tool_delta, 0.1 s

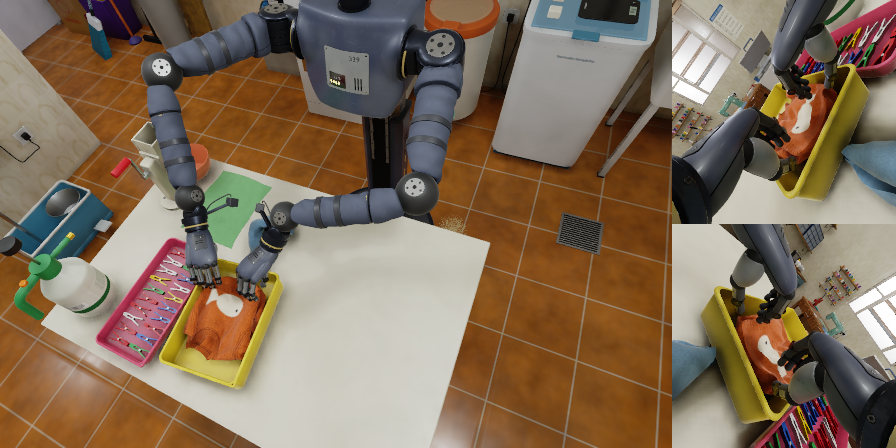R -439 925 440, -9 95 -29, 33 -25 -91, 24, tips 14 27 124, 21 66 125, 4 66 125, -12 66 122, -28 68 109. L -324 925 405, -9 95 -29, 78 25 58, 23, tips 15 -28 125, 21 -66 125, 4 -66 125, -12 -66 122, -28 -68 109. Base. Camera 1879, -10 84 53, 99 12 0

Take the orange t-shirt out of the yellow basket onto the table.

R495504481499499501501t500500500i500500500m500500499r500500500l500500500 L495496480501499501501t500500500i500500500m500501500r500500500l500500500 B500500500
